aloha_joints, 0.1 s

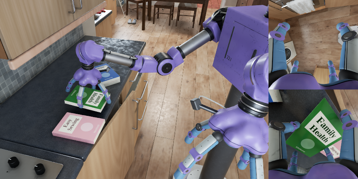R joints 53 -3 59 44 -134 -11, 770 -238 68, 12 -6 -99, 47 88 0, 133, tips 0 -72 179, 119 0 176, 0 80 179, -118 0 176. L joints 10 116 131 -105 85 -67, 461 412 273, 30 11 -95, 14 -99 -7, 195, tips 0 110 179, 110 0 179, 0 -110 179, -110 0 179. Camera 730 654 740, -19 -78 -59, -97 23 0
[0.170, 2.020, 2.284, -1.831, 1.479, -1.164, 1.00, 0.000, 0.110, 0.179, 0.110, 0.000, 0.179, 0.000, -0.110, 0.179, -0.110, 0.000, 0.179, 0.932, -0.060, 1.029, 0.762, -2.343, -0.199, 0.68, 0.000, -0.072, 0.179, 0.119, 0.000, 0.176, 0.000, 0.080, 0.179, -0.118, 0.000, 0.176]

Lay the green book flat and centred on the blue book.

[0.170, 2.020, 2.284, -1.831, 1.479, -1.164, 1.00, 0.000, 0.110, 0.179, 0.110, 0.000, 0.179, 0.000, -0.110, 0.179, -0.110, 0.000, 0.179, 0.957, -0.060, 1.036, 0.808, -2.406, -0.157, 0.60, 0.000, -0.034, 0.170, 0.116, 0.000, 0.177, 0.000, 0.027, 0.167, -0.117, 0.000, 0.177]
